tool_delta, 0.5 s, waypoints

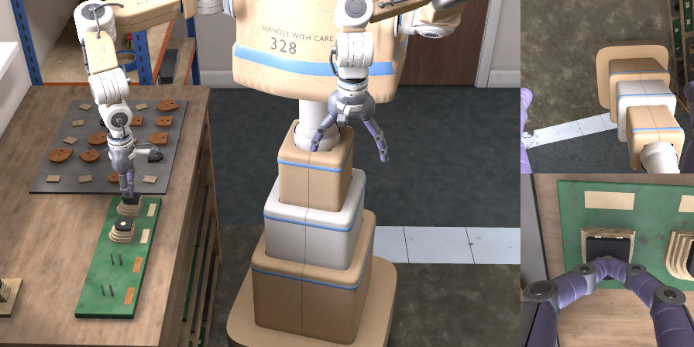R -364 1146 1419, 0 100 0, -5 0 -100, 0, tips 0 -5 146, 0 5 146. L 155 899 1231, 0 100 0, -96 0 29, 126, tips 0 75 146, 0 -74 147. Base. Camera 2022, -2 61 79, 100 3 0

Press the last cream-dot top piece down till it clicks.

R501500512t500534473i500453456 L499499500500500500500 B500500500
